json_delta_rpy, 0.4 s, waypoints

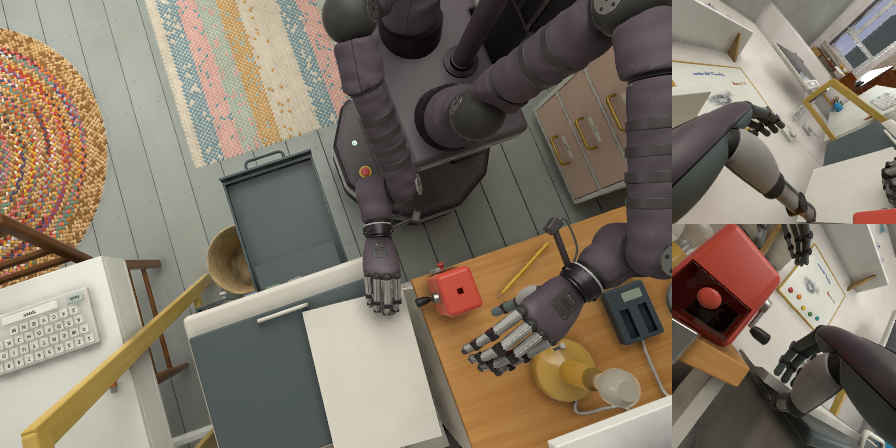R 368 515 220, 23 81 -54, 14 53 84, 19, tips 15 22 140, 21 58 141, 4 53 141, -13 53 136, -27 55 121. L 256 594 449, 67 21 -71, -67 -21 -71, 114, tips 15 25 137, 21 -109 141, 4 -109 140, -13 -110 136, -28 -111 118. Camera 470 458 1201, -5 -15 -99, -94 33 0

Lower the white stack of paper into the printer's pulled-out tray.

{"right": {"position": {"x": 0.5, "y": 1.1, "z": 8.5}, "grip": 0.00, "thumb": {"thumb_x": 3.3, "thumb_y": 36.6, "thumb_z": -13.0}, "index": {"index_x": -1.8, "index_y": -21.0, "index_z": -8.8}, "middle": {"middle_x": 0.0, "middle_y": -8.9, "middle_z": -5.2}, "ring": {"ring_x": 0.5, "ring_y": -5.1, "ring_z": -1.0}, "little": {"little_x": 0.0, "little_y": -2.8, "little_z": 0.0}}, "left": {"position": {"x": 0.0, "y": -0.1, "z": 0.0}, "rotation": {"roll": -0.1, "pitch": 0.0, "yaw": 0.1}, "thumb": {"thumb_x": -0.5, "thumb_y": 0.4, "thumb_z": 0.1}}}
